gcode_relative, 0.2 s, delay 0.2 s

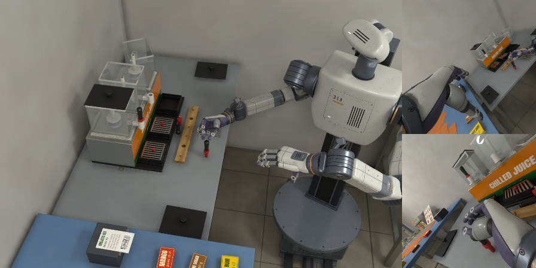R 308 -499 128, 95 30 -11, 31 -94 13, 9, tips 15 34 125, 24 57 126, 6 59 126, -10 40 66, -22 39 60. L 573 -88 458, 0 -36 -93, 0 93 -36, 96, tips 15 12 123, 21 -106 124, 4 -106 125, -13 -107 122, -28 -104 102. Base. Camera 1433 153 1527, -59 -35 -73, -52 85 1

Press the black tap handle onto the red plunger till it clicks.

T1 G91 G1 X0.1 Y-0.3 Z0.1 A-5.4 B3.3 C4.6 S0.0
T1 M100 (thumb) 0.0 1.1 0.2
T1 M100 (middle) 0.0 -1.3 0.1
